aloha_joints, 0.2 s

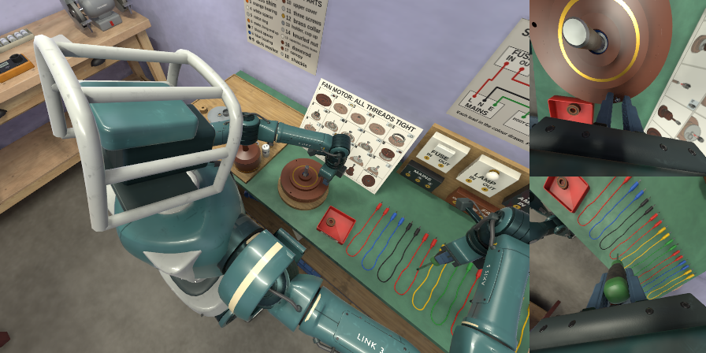R joints 118 83 -111 92 -86 97 -54, 401 -508 272, 0 0 -100, 89 -46 0, 29. L joints 73 -15 -86 45 -108 84 153, 496 -118 91, 0 0 -100, 100 4 0, 17. Torso joints 448. Base. Camera -10 -288 928, 36 37 -85, 67 -74 -3
[1.268, -0.259, -1.502, 0.785, -1.882, 1.468, 2.663, 0.15, 2.055, 1.444, -1.932, 1.606, -1.506, 1.691, -0.943, 0.26, 0.448, 0.000, 0.000, 0.000]

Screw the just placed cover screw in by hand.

[1.280, -0.258, -1.527, 0.787, -1.856, 1.456, 2.266, 0.06, 2.055, 1.444, -1.931, 1.606, -1.506, 1.692, -0.943, 0.00, 0.448, 0.000, 0.000, 0.000]
